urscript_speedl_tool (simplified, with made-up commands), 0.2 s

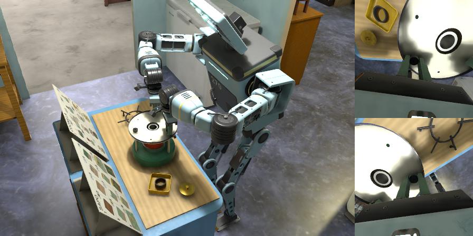R -90 1041 1294, 0 100 0, -5 0 100, 22. L -17 1041 1154, 0 100 0, -30 0 95, 23. Base. Camera 1247, 1 64 77, 100 -2 0

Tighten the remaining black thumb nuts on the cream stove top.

right: speedl(in_tool([0.000, 0.000, 0.000, 0.00, -0.01, 2.01]), a=5)
right: rq_move(255)
left: speedl(in_tool([0.002, 0.002, 0.001, 0.00, 0.00, 2.01]), a=5)
left: rq_move(255)
set_base([0.000, 0.000, 0.00])
